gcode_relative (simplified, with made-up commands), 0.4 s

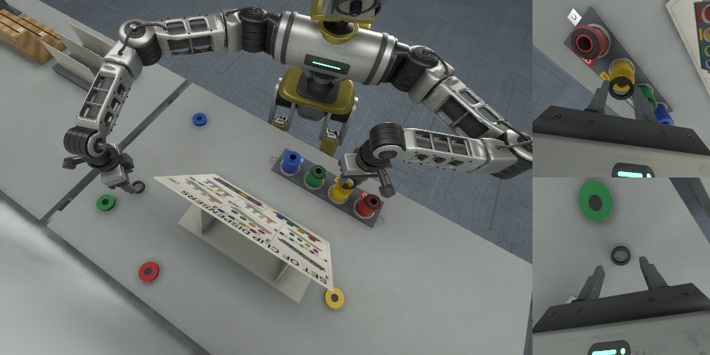R 505 -462 57, 0 0 -100, -76 -65 0, 62. L 331 159 118, 0 0 -100, 35 -93 0, 41. Base. Camera 669 -12 744, -40 -9 -91, -30 95 4

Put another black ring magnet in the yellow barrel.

T1 G91 G1 X1.3 Y0.6 Z-36.9
T2 G91 G1 X0.5 Y-0.7 Z-20.3 A0.0 B0.0 C0.0 S30.5
